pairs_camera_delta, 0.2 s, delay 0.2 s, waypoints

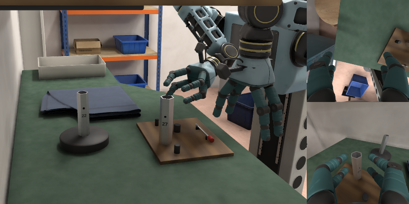R 65 -29 956, -69 48 -54, -70 -25 67, 46, tips 18 -31 131, 19 31 131, -19 31 131, -19 -31 131. L 188 37 723, -3 94 34, -54 -30 78, 112, tips 19 66 131, 19 -66 131, -19 -66 131, -19 66 131. Camera 436, 3 -94 -33

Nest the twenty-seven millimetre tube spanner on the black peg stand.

R: position x=-3 y=+15 z=-3 rotation rx=+0.1 ry=-2.2 rz=-0.7 thumb thumb_x=+0 thumb_y=+0 thumb_z=+0 index index_x=+0 index_y=+0 index_z=+0 middle middle_x=+0 middle_y=+0 middle_z=+0 ring ring_x=+0 ring_y=+0 ring_z=+0 | L: position x=+0 y=+0 z=+0
